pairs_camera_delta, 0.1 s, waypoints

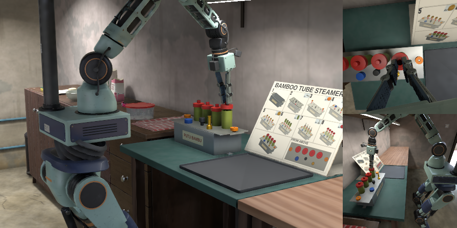R 219 -63 2018, 17 94 30, 65 13 -75, 14. Base. Camera 1283, -1 -98 -17

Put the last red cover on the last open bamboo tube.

position x=+1 y=+9 z=+2 rotation rx=-0.1 ry=+0.0 rz=-0.3 grip=-5 | base forward=+0 left=+0 turn_left=+0.0
